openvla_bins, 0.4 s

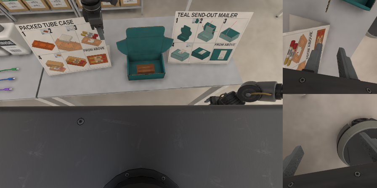R 425 106 750, 0 35 94, 1 94 -35, 110. L -191 -289 571, -4 35 93, 20 92 -34, 30. Base. Camera 1489, 0 -35 -94

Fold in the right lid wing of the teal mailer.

128 128 128 128 95 38 255 161 120 155 126 129 145 70 128 128 128
